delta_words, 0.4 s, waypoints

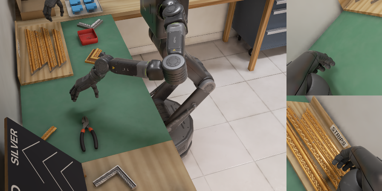R -509 967 1698, 0 100 0, -72 0 -69, 61, tips 15 9 124, 21 85 125, 4 85 125, -13 85 122, -28 87 109. L -269 1046 1111, 0 100 0, 100 0 4, 85, tips 15 3 124, 21 -97 125, 4 -97 125, -13 -97 121, -28 -95 107. Base. Camera 1109, 0 69 73, 100 0 0

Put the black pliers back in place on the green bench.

R right 0t500499500i500500500m500501500r500500500l500500500 L right 20 down 9 near 155 ccw 11 open 1t500500500m500501500r500500500l499498499 B500500500
